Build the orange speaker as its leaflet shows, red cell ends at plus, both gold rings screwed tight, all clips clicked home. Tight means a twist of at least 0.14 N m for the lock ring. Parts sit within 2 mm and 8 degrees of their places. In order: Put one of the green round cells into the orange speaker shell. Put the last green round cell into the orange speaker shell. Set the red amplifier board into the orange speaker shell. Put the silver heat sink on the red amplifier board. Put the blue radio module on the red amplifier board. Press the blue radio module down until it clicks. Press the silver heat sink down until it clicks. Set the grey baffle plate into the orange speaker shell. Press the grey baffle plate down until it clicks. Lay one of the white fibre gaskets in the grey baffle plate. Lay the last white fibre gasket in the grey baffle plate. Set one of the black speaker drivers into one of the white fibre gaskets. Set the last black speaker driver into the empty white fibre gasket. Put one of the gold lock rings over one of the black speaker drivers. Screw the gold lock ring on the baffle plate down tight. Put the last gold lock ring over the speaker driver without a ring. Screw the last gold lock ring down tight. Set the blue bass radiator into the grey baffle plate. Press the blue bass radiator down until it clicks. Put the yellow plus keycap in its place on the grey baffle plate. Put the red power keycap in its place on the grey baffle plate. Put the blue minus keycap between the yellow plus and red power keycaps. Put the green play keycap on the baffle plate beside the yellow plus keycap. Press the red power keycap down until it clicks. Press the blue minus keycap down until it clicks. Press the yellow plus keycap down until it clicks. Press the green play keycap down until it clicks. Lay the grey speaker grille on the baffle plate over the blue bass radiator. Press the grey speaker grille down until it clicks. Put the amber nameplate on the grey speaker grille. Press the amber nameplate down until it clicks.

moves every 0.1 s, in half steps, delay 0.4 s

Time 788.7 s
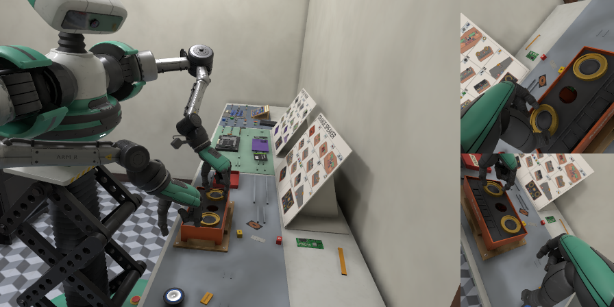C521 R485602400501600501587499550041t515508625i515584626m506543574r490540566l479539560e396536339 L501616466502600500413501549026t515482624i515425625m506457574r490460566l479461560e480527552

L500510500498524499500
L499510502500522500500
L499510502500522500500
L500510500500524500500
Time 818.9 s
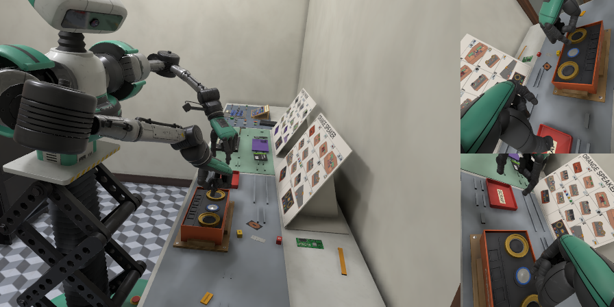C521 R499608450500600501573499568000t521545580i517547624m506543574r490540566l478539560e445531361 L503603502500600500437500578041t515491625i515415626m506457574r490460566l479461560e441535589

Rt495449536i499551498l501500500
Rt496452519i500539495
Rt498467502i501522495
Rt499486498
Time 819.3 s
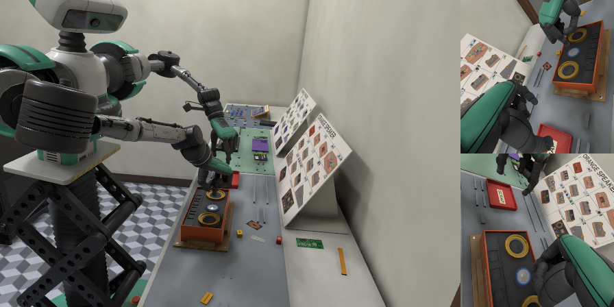C521 R499608450500600501573499568000t520543595i516558627m506543574r490540566l478539560e445531361 L503603502500600500437500578041t515491625i515415626m506457574r490460566l479461560e441535589

hold
hold
R513498491500482500500t500507502i500498501
R526496482500466500500t500514502i500492501
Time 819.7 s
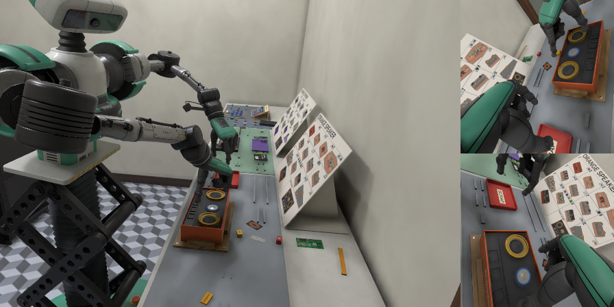C521 R499608450500600501573499568065t515492623i515601625m506543574r490540566l478539560e445531361 L503603502500600500437500578041t515491625i515415626m506457574r490460566l479461560e441535589

R535494478500458500500t500516499i499488500
R535498476500456500500t500512495i500489497
R537498477500454500500t500510489i500491491
R535500476500454500500t501511484i501489483
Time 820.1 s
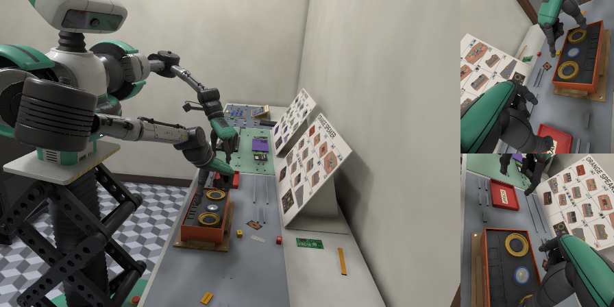C521 R501608449500600501567499574066t515492624i515601625m506543574r490540566l478539560e445530361 L503603502500600500437500578041t515491625i515415626m506457574r490460566l479461560e441535589

R535500476500454500500t501510487i501490485
R535502476501454498500t501512492i501490491
R535506476501454498500t501510497i501490497
R534514476500456500500t500504499i500498499
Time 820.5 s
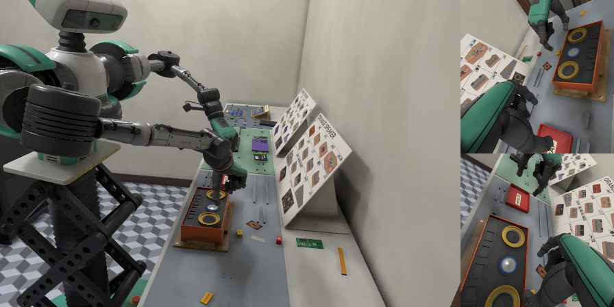C521 R509607444500600501541500591040t515509617i515585620m506543574r490540566l478539560e446533362 L503603502500600500437500578041t515491625i515415626m506457574r490460566l479461560e441535589

R531528479500460500500t501512496i502491496m500500498r500500498l500501498
R525538484500468500500t500499500i500496500m500501500r500499500l501500500
R515542492498480499500t500499500m500500501r500500501e516520531
R505540495t500498502i499501502m500500501r500500501e509514519
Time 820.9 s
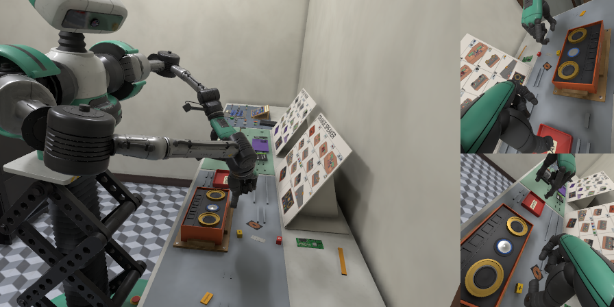C521 R515608440500600501513499599022t517521607i517573608m506543574r490540566l478539560e450541366 L503603502500600500437500578041t515491625i515415626m506457574r490460566l479461560e441535589

R501534498501498498500t501509497i502491496m500500499r500501498l500500499e504514509
R501528498t500501500i500500501m500501500r500501500l500501500
R498518499t500499501i500502501m500500501
Rt500496502i499505502m500500501r500500501l500500501
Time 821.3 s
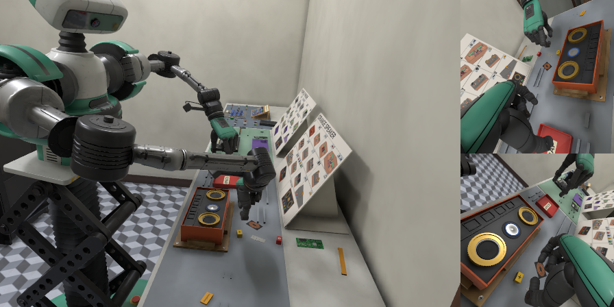C521 R521616436500600501489499599016t517524606i517567607m506544574r490540566l479539560e455547375 L503603502500600500437500578041t515491625i515415626m506457574r490460566l479461560e441536589

hold
hold
R500526500498500499500
R500552500
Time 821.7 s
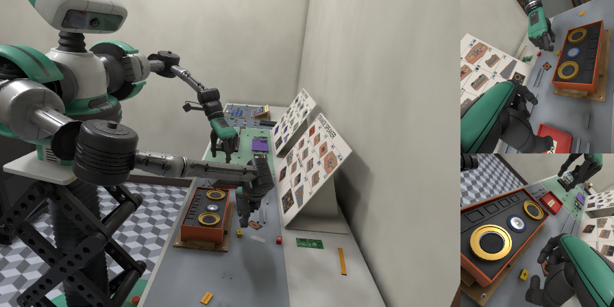C521 R521621436500600502489498599013t517527606i518567608m506544574r490541566l479540560e455550376 L503603502500600500437500578041t515491625i515415626m506457574r490460566l479461560e441536589

R500556500
R500542500
R500524500
hold
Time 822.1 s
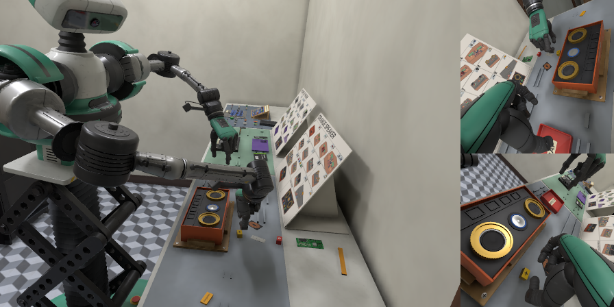C521 R521624436500600501489499599014t517526607i517567607m506544574r490541566l479539560e455551377 L503603502500600500437500578041t515491625i515415626m506457574r490460566l479461560e441536589

hold
hold
Rt500505500i500495500
hold
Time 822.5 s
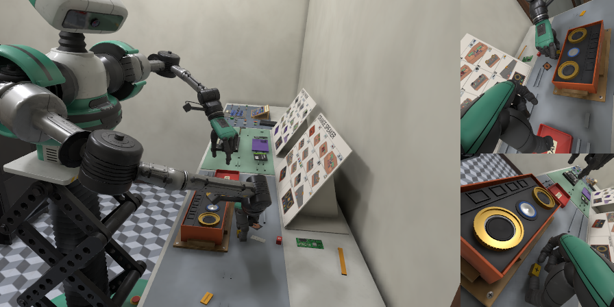C521 R521632436500600501489499599014t517526607i517567607m506544574r490541566l479539560e456556380 L503603502500600500437500578041t515491625i515415626m506457574r490460566l479461560e441536589

hold
Rt500502500i501495500
Ri501495500
Rt500498500i500499500
Rt500501498i500499498m500500499r500500499l500500499
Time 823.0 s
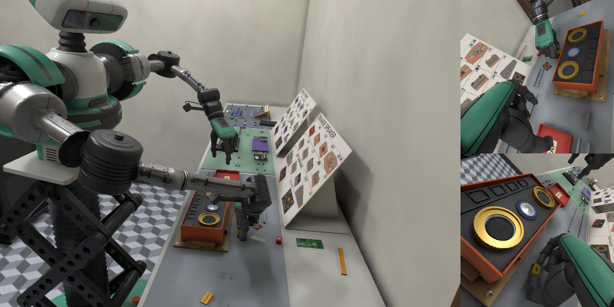C521 R521632436500600501489499599009t517530607i518564608m506544574r490541566l479539560e456556380 L503603502500600500437500578041t515491625i515415626m506457574r490460566l479461560e441536589

Rt500503498i500498498m500500497r500500497l501500497
R500496500t500502498
R499490502t501504499i501495499m500500497r500500497
R499478502i501494498m500500497r500500497l501500497
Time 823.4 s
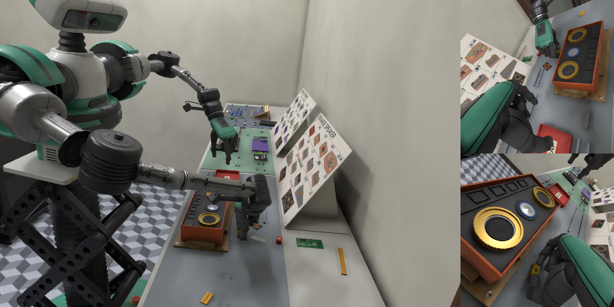C521 R521632436500600501489499599008t517530607i518561608m506544574r490541566l479539560e456556380 L503603502500600500437500578041t515491625i515415626m506457574r490460566l479461560e441536589

R500466500m500500497e501476488
R500456500t500504498m500500497r500500497
R500454500m500500497r500500497l500500498
R500462500499500502500
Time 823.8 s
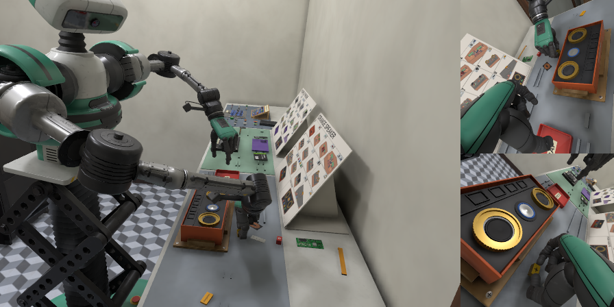C521 R521631436500600501489499599007t518531606i518561608m506544571r490540563l479539557e456556379 L503603502500600500437500578041t515491625i515415626m506457574r490460566l479461560e441536589

Rm500500497r500501497l500500498
hold
hold
Rm500501498r499501499l500501499
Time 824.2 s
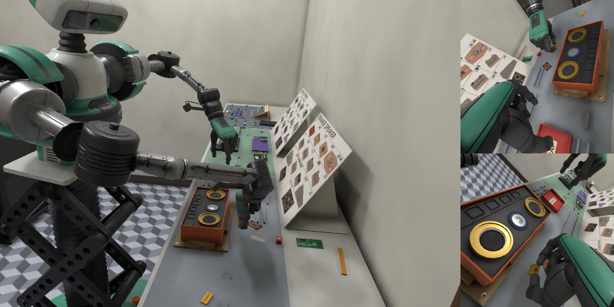C521 R521622436501600501489499599007t518530607i518561608m506544567r490540559l479539554e456551377 L503603502500600500437500578041t515491625i515415626m506457574r490460566l479461560e441536589

R500478500
R498442501
R484418506500502500500r500501499l500501499e488456470
R457418513500506500500e475450454
R428440522500510500500e464458442
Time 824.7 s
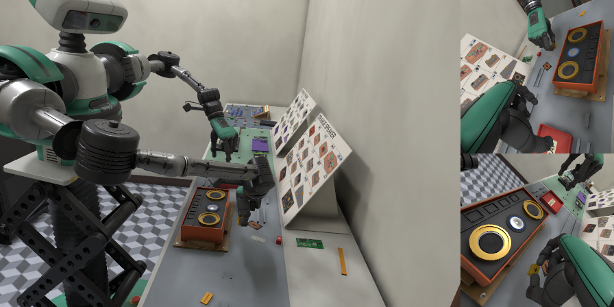C521 R521621436500600500489500599007t518530607i518561608m506544564r490541557l479539552e456550377 L503603502500600500437500578041t515491625i515415626m506457574r490460566l479461560e441536589

R405470528500514500500e454470440
R394496531502514501500e455480446
R395504536502514501500
R409524531501512502500
